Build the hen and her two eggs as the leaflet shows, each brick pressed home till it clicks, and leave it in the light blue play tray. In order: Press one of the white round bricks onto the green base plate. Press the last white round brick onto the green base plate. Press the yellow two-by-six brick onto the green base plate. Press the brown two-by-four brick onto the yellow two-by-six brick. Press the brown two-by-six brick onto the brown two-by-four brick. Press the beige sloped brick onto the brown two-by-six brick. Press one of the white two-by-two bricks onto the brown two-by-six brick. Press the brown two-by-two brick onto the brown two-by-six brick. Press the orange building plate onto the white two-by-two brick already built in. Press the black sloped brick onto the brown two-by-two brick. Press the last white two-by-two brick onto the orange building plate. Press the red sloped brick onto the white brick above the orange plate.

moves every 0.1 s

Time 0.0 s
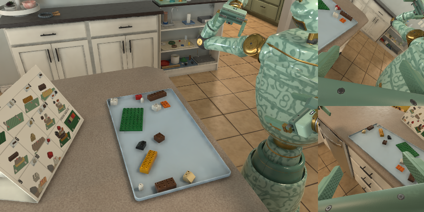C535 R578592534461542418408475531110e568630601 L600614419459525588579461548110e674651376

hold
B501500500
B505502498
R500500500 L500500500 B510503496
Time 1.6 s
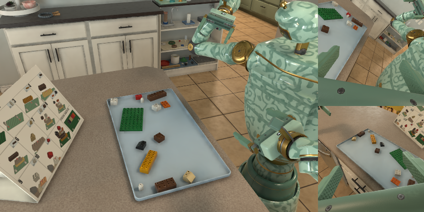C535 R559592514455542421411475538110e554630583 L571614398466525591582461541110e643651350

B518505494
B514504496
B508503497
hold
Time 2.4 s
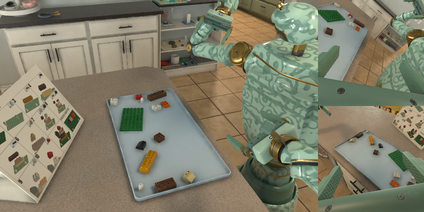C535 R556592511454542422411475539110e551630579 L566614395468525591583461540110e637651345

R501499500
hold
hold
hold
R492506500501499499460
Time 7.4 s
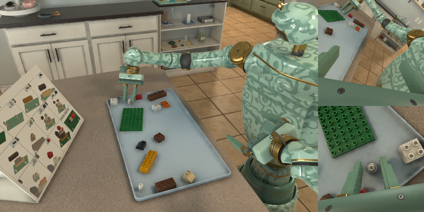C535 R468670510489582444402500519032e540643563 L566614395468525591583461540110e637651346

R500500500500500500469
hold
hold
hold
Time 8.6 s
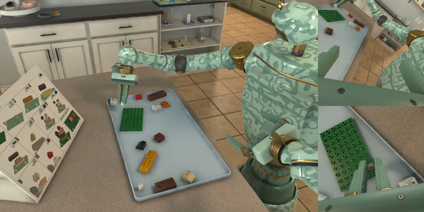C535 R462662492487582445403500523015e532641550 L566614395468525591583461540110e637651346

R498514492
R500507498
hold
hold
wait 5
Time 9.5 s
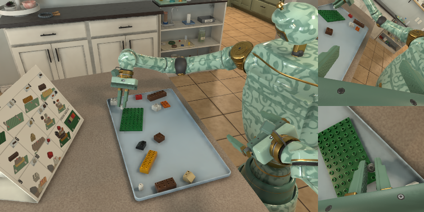C535 R461665491486582444403500524015e532643549 L566614395468525591583461540110e637651345

R504504501
R508507501499500500500
R508507501
R505505500
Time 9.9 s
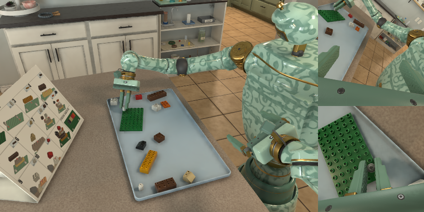C535 R464667491486582444403500524015e534645551 L566614395468525591583461540110e637651346

R501503501
R498501502
R496501501
R497501498
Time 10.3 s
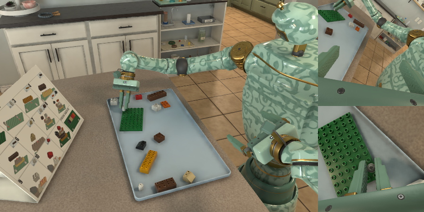C535 R463668491487581444403500524015e533645551 L567614395468525591583461540110e637651345

R501501497
R505501498
R504501501
R501500502
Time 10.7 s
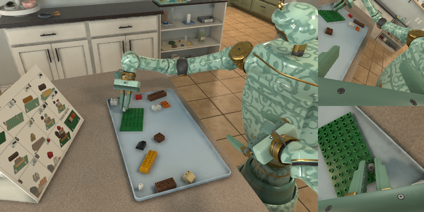C535 R464668491486581444403500524015e534645551 L566614395468525591583461540110e637651346

R497500501
R496500500
R500500499
R504500499
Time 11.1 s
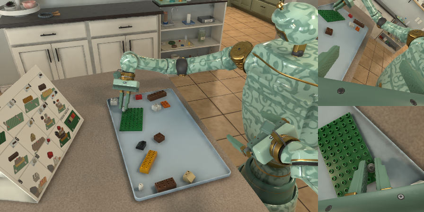C535 R463668491486582444403500524015e533645551 L566614395468525591583461540110e637651346

R503503499501500499500
R500506499
R499506500
hold
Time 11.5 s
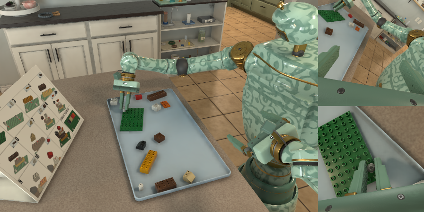C535 R464669491487582444403501524015e533645551 L567614395468525591583461540110e637651346

R499502500500500500500
R499500501
R500499501
hold
R500499500
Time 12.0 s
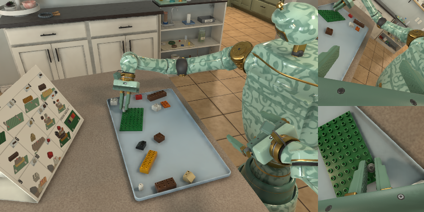C535 R463669491487582444403501524015e533645551 L566614395468525591583461540110e637651345

hold
R500499500500500500514
R501500500500500500513
hold
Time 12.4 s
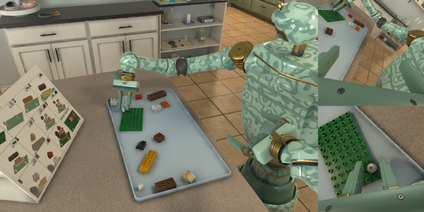C535 R463669491487582444403501524028e533645551 L566614395468525591583461540110e637651345

hold
R500497500
R501486497
R503476491e495494495
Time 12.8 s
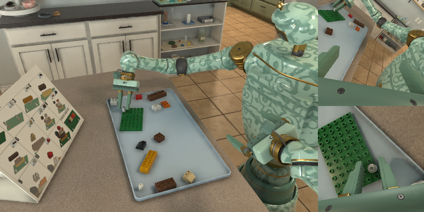C535 R463667491487582444403501524028e533644550 L566614395468525591583461540110e637651346

R506473475499501501500
R509477460499502501500
R511483451499503500500
R512489448499503500503
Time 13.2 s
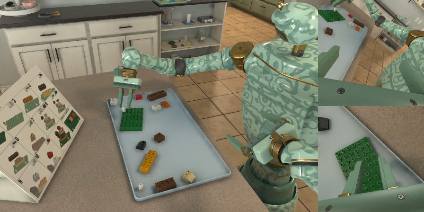C535 R467657476485581444403500526028e529643543 L566614395468525591583461540110e636651345

R512494447499503501500
R512496446499503501497
R512497446499503501500e493499471
R512499446499504501500e494496472
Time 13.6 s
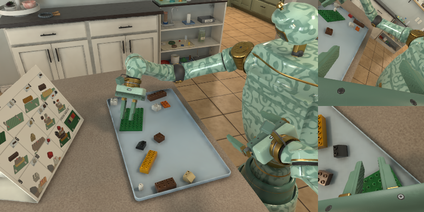C535 R472655453482581444405500530027e526644530 L566614395468525591583461540110e636651345

R512501447498504501500e495496471
R513502447498503501500e496495469
R512503448499503501500e496493468
R512503447499503501500e497490466
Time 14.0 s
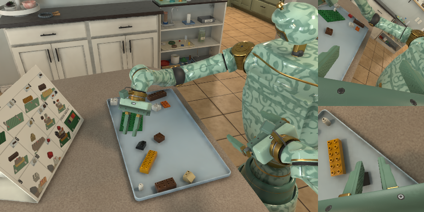C535 R477656430479580444406500535027e524641517 L566614395468525591583461540110e636651345

R512504447498504501500e499490465
R512504447498504501500e501488463
R512505448499503501500e503487461
R511506448499503501500e507488459
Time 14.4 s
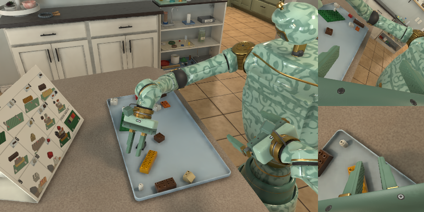C535 R482658407476579443408500540027e525636501 L566614395468525591583461540110e637651346

R511507451499503501500e509489459
R510508455499503501500e512490461
R508508465499502501500
R506507476
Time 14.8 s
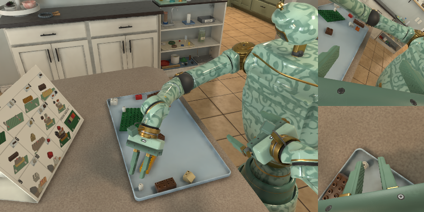C535 R487662388473578444410500543027e529632484 L566614395468525591583461540110e636651345

R503505488
hold
hold
hold
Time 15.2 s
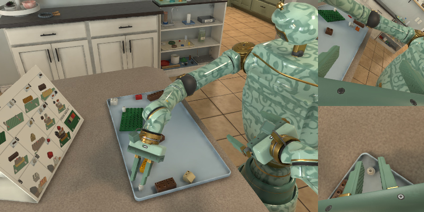C535 R487663384473578444410500543027e531632481 L566614395468525591583461540110e636651345

hold
R504505500
R507511501
R506514501e499505505
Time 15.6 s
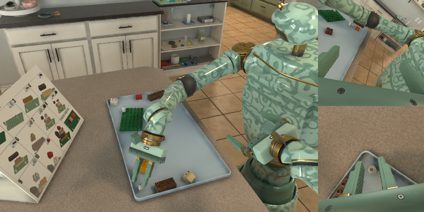C535 R488665384473578444410500543027e531633482 L566614395468525591583461540110e637651345

R502512501e499501503
R501508500e500501501
R500505500
hold
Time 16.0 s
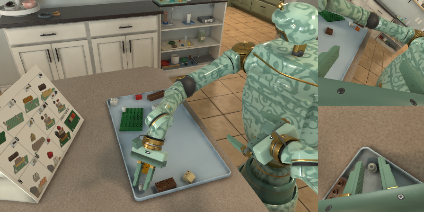C535 R489670384473578444410500543027e531634482 L566614395468525591583461540110e637651345

hold
hold
R501499501500500500473
hold
hold
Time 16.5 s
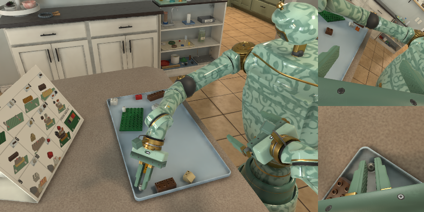C535 R489670385473578444410500543015e531634482 L566614395468525591583461540110e637651345

hold
R500494502
R499483506
R495477517
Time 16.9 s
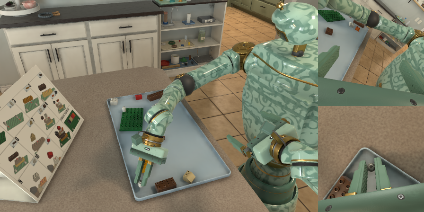C535 R489665386473578443410500543015e530633484 L566614395468525591583461540110e637651345

R490478533500498500500
R486482545500496499500
R484486551500496499500
R484489552500496499500
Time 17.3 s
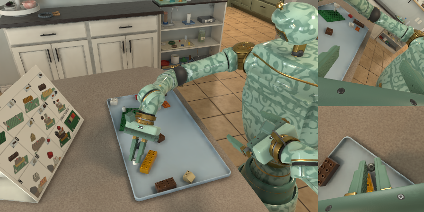C535 R483659402475578442408500540015e523631500 L566614395468525591583461540110e637651346

R484492553500495499500
R484494554500495499500
R484496554500495500500
R483498554500495500500
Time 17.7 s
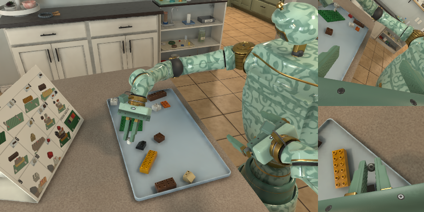C535 R476656427479577440406499533015e521630519 L566614395468525591583461540110e637651345

R483499553500495499500
R484501553500496499500
R484503554501496499500
R485507552501496500500
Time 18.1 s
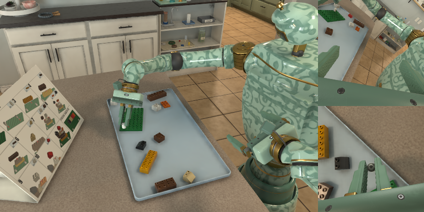C535 R468657450483578439404500527015e523630535 L566614395468525591583461540110e637651345

R486512547500496500500
R489517536
R493520521500499500500
R497517510
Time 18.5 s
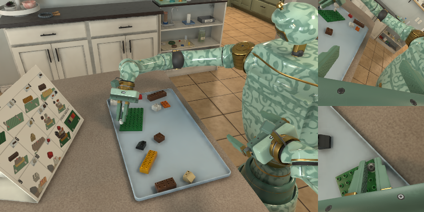C535 R464664463485578439403500524015e526632544 L566614395468525591583461540110e637651345

R500508503
hold
hold
hold
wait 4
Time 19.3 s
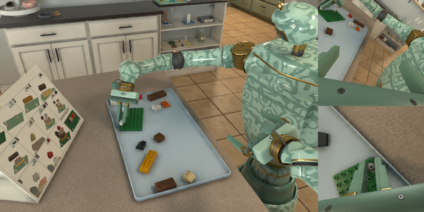C535 R464665463485578439403500524015e526632544 L566614395468525591583461540110e637651346

R501504499
R502508498
R501506500
R498501503
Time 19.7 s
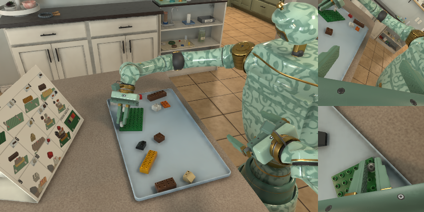C535 R464667463485577439403500524015e526633544 L567614395468525591583461540110e637651346

R497501502
R498501498
R501500498
R504500499
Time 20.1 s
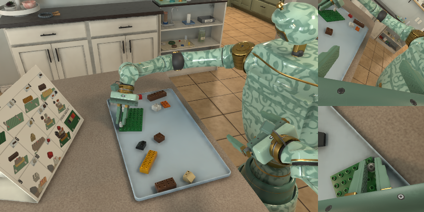C535 R464667463485578439403500524015e526633543 L566614395468525591583461540110e637651346

R504500501
R501500502
R498500501500499499500
R496500500
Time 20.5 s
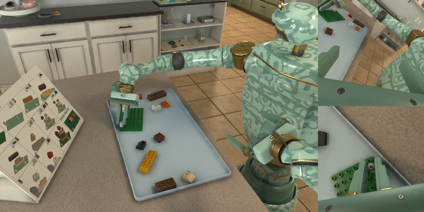C535 R464667463486578439403501523015e526633544 L567614395468525591583461540110e637651345

R499500500
R504500500
R503503499501500500500
R500506499
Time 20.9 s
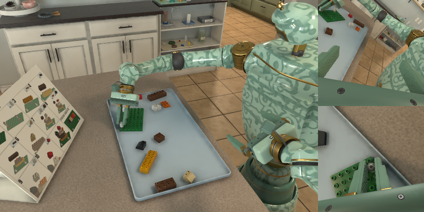C535 R464668463486578439403500523015e526633544 L567614395468525591583461540110e636651345

R499506500
hold
R499502500500501500500
R499500501
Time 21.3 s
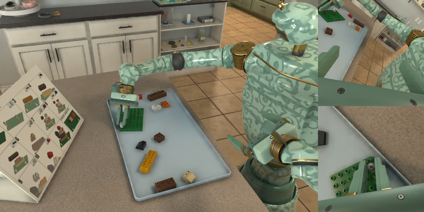C535 R464668463485578439403500524015e526633543 L567614395468525591583461540110e637651346

R499499501500500500500
hold
hold
R501499500
R501499500500500500515
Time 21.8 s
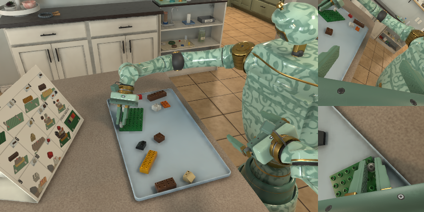C535 R464668463486578439403500524015e526633543 L566614395468525591583461540110e637651345

R501499500500500500513
hold
hold
R500498500
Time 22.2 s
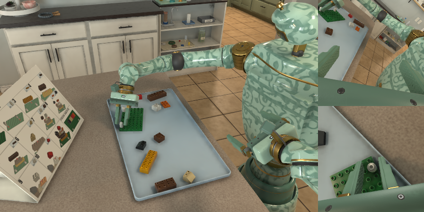C535 R464668463486578439403500524028e526633543 L566614395468525591583461540110e636651345

R501487498
R504475494
R511470482500501500500e496493493
R519474469501502500500
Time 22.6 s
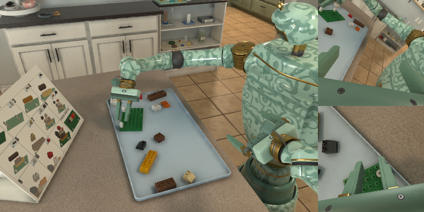C535 R467658458485578439403501525028e525631542 L567614395468525591583461540110e636651345

R524483459502502500500
R526492455502502500520
R528499453502502500500
R528502454502503500500
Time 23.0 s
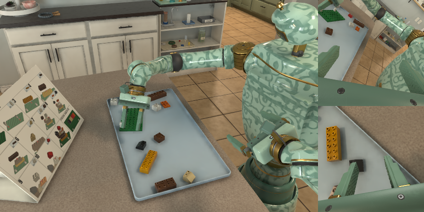C535 R478656438484580442404500528048e522630532 L566614395468525591583461540110e636651345

R527505454502503500500
R527509454501502500500
R525510458501502500500
R523511462501502500500
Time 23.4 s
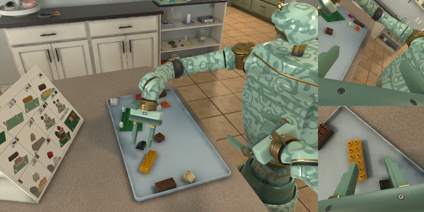C535 R489660420482582445405500531048e521631518 L566614395468525591583461540110e636651345

R518511471
R513511480500501500500
R507506491
R503502497
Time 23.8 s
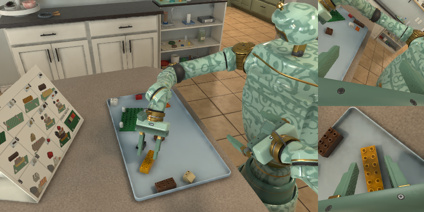C535 R494663412481582446405500532048e522633511 L566614395468525591583461540110e636651345

hold
hold
R502504501
R504509501
R503513501
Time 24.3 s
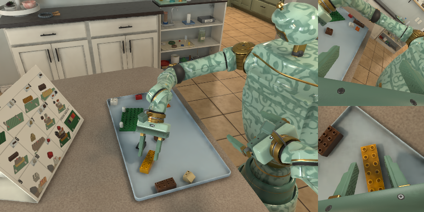C535 R494666412481582445405500532048e522634511 L566614395468525591583461540110e636651345

R501513500
R500510500
R501505500
R501501501
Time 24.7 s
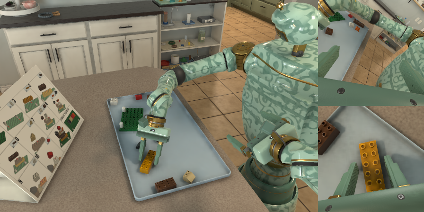C535 R495670412482582445405500532048e523637511 L566614395468525591583461540110e636651345

hold
hold
R500500500500500500460
R500500500500500500460
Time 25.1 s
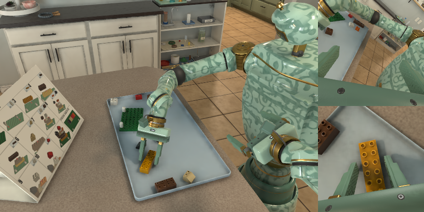C535 R494670412481582445405500532034e523637511 L566614395468525591583461540110e636651345

R501499500500500500460
R501499500500500500490
R500497501500500500490
R500488502500500500490
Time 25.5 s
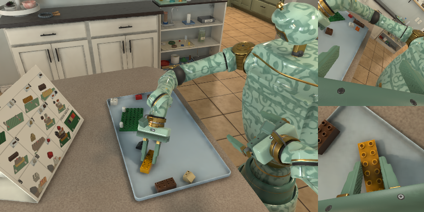C535 R495669412482582446405500532031e523637511 L566614395468525591583461540110e636651345

R499477506
R496473519500498500500
R492474533500495500500
R489481544500493499500
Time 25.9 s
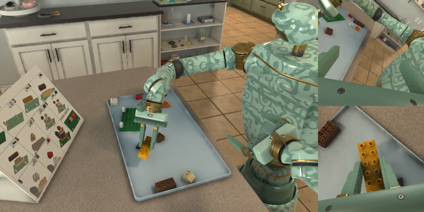C535 R492659422483582445404500528031e521631518 L566614395468525591583461540110e636651345

R488488549500492499500
R488493552500491499500
R488497553501491499500
R487501553501491499500e509500537
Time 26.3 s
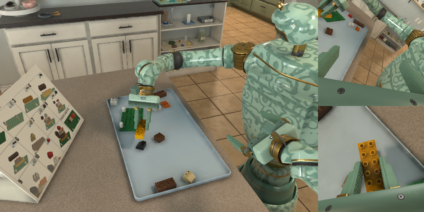C535 R487656444491582443401500516031e523629536 L566614395468525591583461540110e637651345

R487504553500491500500
R488506552500491500500
R488507551500492499500
R489510548500493499500
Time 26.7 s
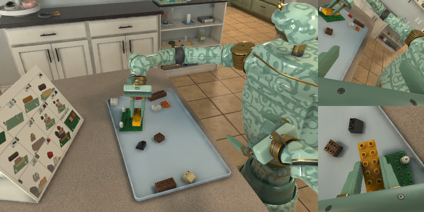C535 R481659466498582442400500504031e528629550 L567614395468525591583461540110e636651345

R490513543500494500500
R493516531501496500500
R496516517501498500500
R499510507
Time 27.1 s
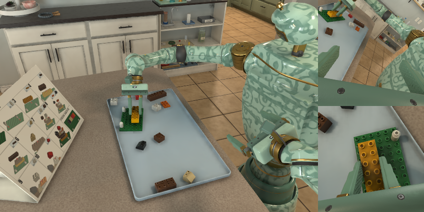C535 R478665477501582443400500499031e531629556 L566614395468525591583461540110e636651345

R500503502500500500500
hold
hold
R502504500
R502508500500501499500
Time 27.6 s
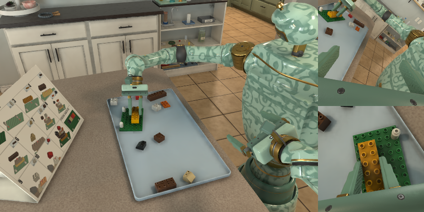C535 R478666477501582443400500499031e531630557 L566614395468525591583461540110e636651345

R500506501
R497502502
R497501500
R498501497
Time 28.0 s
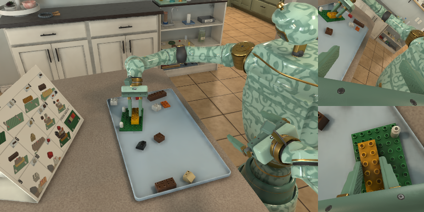C535 R478668477501582442400501499031e531630556 L567614395468525591583461540110e636651345

R502501498
R505501500
R504501501
R500501502
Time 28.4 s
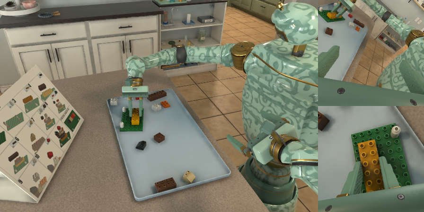C535 R478668477501582443400501500031e531630557 L566614395468525591583461540110e636651345

R497501501
R496501500
R499501499
R503502500
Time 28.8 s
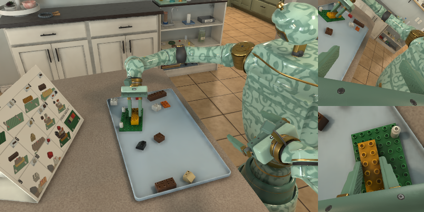C535 R478668477501582442400501499031e531630556 L567614395468525591583461540110e636651345

R503508499503500500500
R501514497505500499500
R500515497502500499500
R500514498498500499500
